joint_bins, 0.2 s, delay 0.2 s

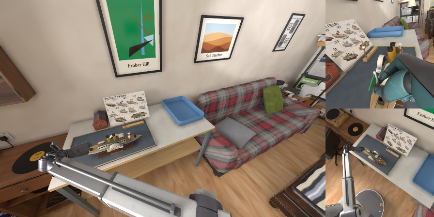R joints -53 86 281 -59 -92 155, 672 505 138, 73 3 -68, 8 -100 5, 0, tips 16 45 122, 16 62 122, 7 37 76, -8 28 64, -18 31 56. Torso joints 635. Base. Camera 36 145 811, 77 -26 -58, -32 -95 0

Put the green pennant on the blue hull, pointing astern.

128 128 128 129 128 128 0 128 128 128 128 128 128 128 128 128 128 128 128 128 128 128 128 128 128 128
